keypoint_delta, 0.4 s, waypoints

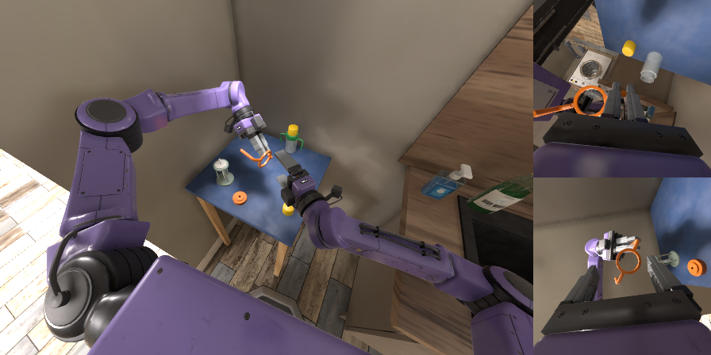R 43 379 329, -43 11 90, 9 99 -8, 85. L -8 430 444, 48 68 -56, 57 25 79, 12. Base. Head 22 52. Camera 649, 0 79 61, 100 0 0

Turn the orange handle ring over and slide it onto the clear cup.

R485512498520476498493477509 L485503502518474489531469497 B500500500 E497497
